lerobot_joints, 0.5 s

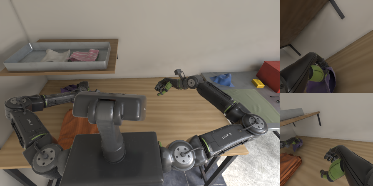R joints 114 77 -101 112 114 -46 42, 461 -214 217, -7 70 -71, 100 9 -1, 38, tips 15 20 124, 21 73 126, 4 74 126, -13 74 122, -27 76 109. L joints 100 47 -117 97 20 -53 98, 657 266 75, 48 9 -87, -86 -15 -49, 0, tips 15 -49 120, 20 -57 125, 4 -55 124, -13 -52 122, -28 -54 110. Torso joints 304. Base. Camera -214 -59 777, 76 -5 -65, -6 -100 1
{"right_j1.pos": 114.3, "right_j2.pos": 76.8, "right_j3.pos": -101.4, "right_j4.pos": 112.5, "right_j5.pos": 114.3, "right_j6.pos": -45.7, "right_j7.pos": 41.8, "right_grip.pos": 40, "right_thumb_x.pos": 15.0, "right_thumb_y.pos": 20.0, "right_thumb_z.pos": 124.4, "right_index_x.pos": 21.0, "right_index_y.pos": 72.7, "right_index_z.pos": 125.6, "right_middle_x.pos": 3.7, "right_middle_y.pos": 73.6, "right_middle_z.pos": 125.5, "right_ring_x.pos": -12.6, "right_ring_y.pos": 74.0, "right_ring_z.pos": 122.0, "right_little_x.pos": -27.1, "right_little_y.pos": 75.9, "right_little_z.pos": 109.3, "left_j1.pos": 100.3, "left_j2.pos": 46.8, "left_j3.pos": -117.2, "left_j4.pos": 96.9, "left_j5.pos": 19.6, "left_j6.pos": -53.1, "left_j7.pos": 98.1, "left_grip.pos": 0, "left_thumb_x.pos": 14.9, "left_thumb_y.pos": -49.1, "left_thumb_z.pos": 120.3, "left_index_x.pos": 20.3, "left_index_y.pos": -57.4, "left_index_z.pos": 125.3, "left_middle_x.pos": 4.1, "left_middle_y.pos": -55.2, "left_middle_z.pos": 123.8, "left_ring_x.pos": -12.8, "left_ring_y.pos": -52.0, "left_ring_z.pos": 121.8, "left_little_x.pos": -27.6, "left_little_y.pos": -53.9, "left_little_z.pos": 109.6, "t1.pos": 304.0, "forward.pos": 0.0, "left.pos": 0.0, "turn_left.pos": 0.0}

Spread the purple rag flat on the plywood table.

{"right_j1.pos": 114.4, "right_j2.pos": 76.8, "right_j3.pos": -101.3, "right_j4.pos": 112.5, "right_j5.pos": 114.3, "right_j6.pos": -45.8, "right_j7.pos": 41.8, "right_grip.pos": 39, "right_thumb_x.pos": 14.8, "right_thumb_y.pos": 19.5, "right_thumb_z.pos": 124.4, "right_index_x.pos": 21.0, "right_index_y.pos": 72.7, "right_index_z.pos": 125.6, "right_middle_x.pos": 3.7, "right_middle_y.pos": 73.5, "right_middle_z.pos": 125.6, "right_ring_x.pos": -12.6, "right_ring_y.pos": 74.8, "right_ring_z.pos": 122.0, "right_little_x.pos": -27.1, "right_little_y.pos": 75.7, "right_little_z.pos": 109.3, "left_j1.pos": 100.0, "left_j2.pos": 36.7, "left_j3.pos": -116.1, "left_j4.pos": 95.1, "left_j5.pos": 23.4, "left_j6.pos": -58.9, "left_j7.pos": 100.3, "left_grip.pos": 0, "left_thumb_x.pos": 18.0, "left_thumb_y.pos": -66.9, "left_thumb_z.pos": 110.4, "left_index_x.pos": 19.6, "left_index_y.pos": -40.2, "left_index_z.pos": 118.1, "left_middle_x.pos": 4.2, "left_middle_y.pos": -51.0, "left_middle_z.pos": 121.5, "left_ring_x.pos": -12.8, "left_ring_y.pos": -52.8, "left_ring_z.pos": 121.6, "left_little_x.pos": -27.6, "left_little_y.pos": -54.3, "left_little_z.pos": 109.6, "t1.pos": 303.2, "forward.pos": 0.0, "left.pos": 0.0, "turn_left.pos": 0.0}
